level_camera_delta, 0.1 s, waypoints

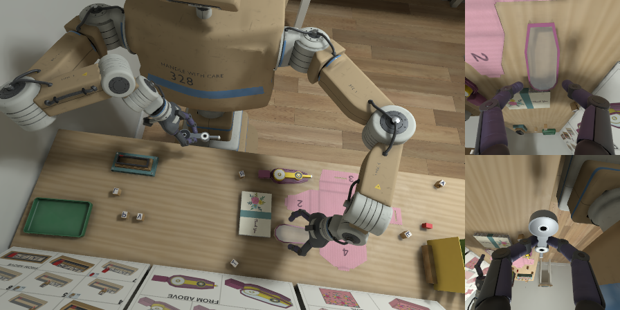R -92 763 378, 47 88 -2, 4 0 100, 12, tips 0 -15 145, 0 14 146. L 216 849 94, -40 91 4, -11 -1 -99, 65, tips 0 41 146, 0 -41 146. Base. Camera 1693, 4 92 38, 100 -4 0

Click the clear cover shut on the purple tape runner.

R499500500500500500488t500513494i500480490 L500522500500500500501t500499500i500500500 B500500500
